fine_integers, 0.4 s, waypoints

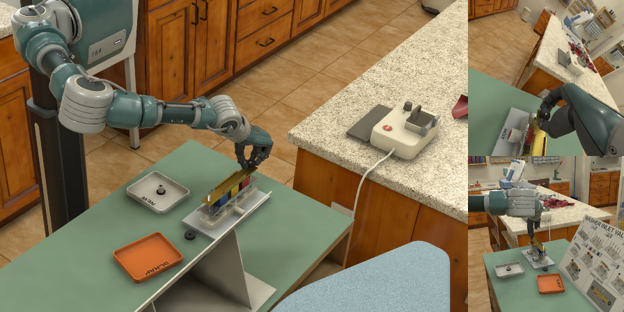R 537 70 960, 0 4 -100, 22 97 4, 18, tips 14 30 124, 23 62 125, 6 65 125, -10 43 56, -22 41 51. Base. Camera 1312 -1154 2045, -45 67 -59, 81 59 5
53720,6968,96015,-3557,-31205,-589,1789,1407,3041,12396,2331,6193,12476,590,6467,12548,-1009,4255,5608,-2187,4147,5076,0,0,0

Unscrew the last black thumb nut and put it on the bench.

53751,6894,95966,5873,-30676,-664,256,1495,3851,12193,2329,5738,12375,589,5750,12346,-1021,4275,5592,-2131,4106,5103,5,0,5
